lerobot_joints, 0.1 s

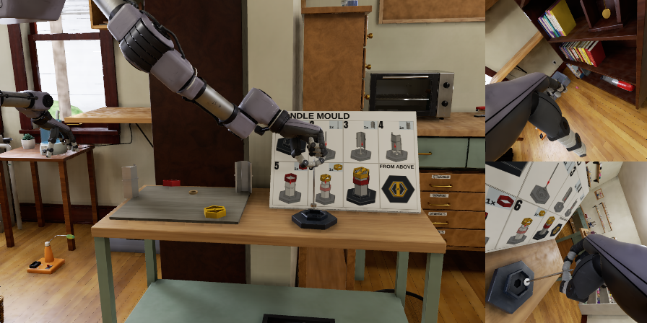R joints -22 49 65 -15 -37 70, 265 -778 152, -20 -44 -88, 72 -67 17, 0, tips 15 39 108, 21 52 109, 5 45 65, -12 42 57, -28 40 52. L joints -30 -10 111 -6 -44 -5, 299 223 95, 0 0 -100, -100 0 0, 96, tips 15 12 123, 26 -105 124, 5 -106 125, -16 -106 122, -40 -102 103. Torso joints 659. Base. Camera -806 -1152 443, 85 47 -24, 48 -88 -2
{"right_j1.pos": -21.7, "right_j2.pos": 48.8, "right_j3.pos": 64.6, "right_j4.pos": -14.9, "right_j5.pos": -37.0, "right_j6.pos": 70.0, "right_grip.pos": 0, "right_thumb_x.pos": 15.4, "right_thumb_y.pos": 38.7, "right_thumb_z.pos": 108.4, "right_index_x.pos": 21.3, "right_index_y.pos": 52.3, "right_index_z.pos": 109.4, "right_middle_x.pos": 5.0, "right_middle_y.pos": 44.7, "right_middle_z.pos": 64.6, "right_ring_x.pos": -11.6, "right_ring_y.pos": 41.7, "right_ring_z.pos": 57.4, "right_little_x.pos": -27.6, "right_little_y.pos": 39.5, "right_little_z.pos": 52.2, "left_j1.pos": -29.5, "left_j2.pos": -10.3, "left_j3.pos": 110.8, "left_j4.pos": -5.8, "left_j5.pos": -44.0, "left_j6.pos": -5.2, "left_grip.pos": 100, "left_thumb_x.pos": 15.0, "left_thumb_y.pos": 12.0, "left_thumb_z.pos": 123.1, "left_index_x.pos": 25.9, "left_index_y.pos": -105.4, "left_index_z.pos": 124.4, "left_middle_x.pos": 5.0, "left_middle_y.pos": -106.2, "left_middle_z.pos": 125.3, "left_ring_x.pos": -16.1, "left_ring_y.pos": -106.3, "left_ring_z.pos": 121.7, "left_little_x.pos": -39.7, "left_little_y.pos": -102.0, "left_little_z.pos": 103.2, "t1.pos": 658.5, "forward.pos": 0.0, "left.pos": 0.0, "turn_left.pos": 0.0}

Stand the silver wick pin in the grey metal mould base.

{"right_j1.pos": -17.4, "right_j2.pos": 45.9, "right_j3.pos": 58.0, "right_j4.pos": -19.0, "right_j5.pos": -33.5, "right_j6.pos": 70.5, "right_grip.pos": 0, "right_thumb_x.pos": 16.6, "right_thumb_y.pos": 42.6, "right_thumb_z.pos": 106.7, "right_index_x.pos": 21.4, "right_index_y.pos": 48.9, "right_index_z.pos": 107.4, "right_middle_x.pos": 5.0, "right_middle_y.pos": 44.8, "right_middle_z.pos": 64.6, "right_ring_x.pos": -11.4, "right_ring_y.pos": 41.0, "right_ring_z.pos": 58.2, "right_little_x.pos": -27.2, "right_little_y.pos": 38.8, "right_little_z.pos": 52.7, "left_j1.pos": -29.5, "left_j2.pos": -10.3, "left_j3.pos": 110.8, "left_j4.pos": -5.8, "left_j5.pos": -44.1, "left_j6.pos": -5.3, "left_grip.pos": 100, "left_thumb_x.pos": 15.0, "left_thumb_y.pos": 11.9, "left_thumb_z.pos": 123.1, "left_index_x.pos": 25.9, "left_index_y.pos": -105.4, "left_index_z.pos": 124.4, "left_middle_x.pos": 5.0, "left_middle_y.pos": -106.2, "left_middle_z.pos": 125.3, "left_ring_x.pos": -16.1, "left_ring_y.pos": -106.3, "left_ring_z.pos": 121.7, "left_little_x.pos": -39.7, "left_little_y.pos": -102.0, "left_little_z.pos": 103.2, "t1.pos": 658.5, "forward.pos": -0.2, "left.pos": 0.0, "turn_left.pos": 0.0}
